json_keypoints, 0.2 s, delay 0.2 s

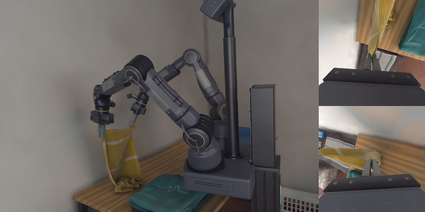R 558 -58 1098, 35 34 -87, 21 -94 -28, 6. L 573 193 1097, 19 -1 -98, -98 3 -19, 3. Base. Camera -249 1125 1404, 46 -88 -15, -89 -45 -8
{"right": {"points": [515.8, -98.6, 1203.2, 555.4, -46.2, 1101.9, 560.8, -70.1, 1094.9]}, "left": {"points": [550.6, 194.0, 1215.3, 561.7, 193.5, 1095.3, 584.1, 192.7, 1099.5]}, "base": [0.0, 0.0, 0.000]}

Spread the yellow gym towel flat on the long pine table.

{"right": {"points": [505.4, -89.2, 1241.8, 548.9, -47.8, 1137.1, 547.0, -73.8, 1129.5]}, "left": {"points": [537.4, 190.9, 1247.5, 557.9, 190.2, 1128.8, 577.9, 189.0, 1134.1]}, "base": [-0.1, 0.0, 0.000]}
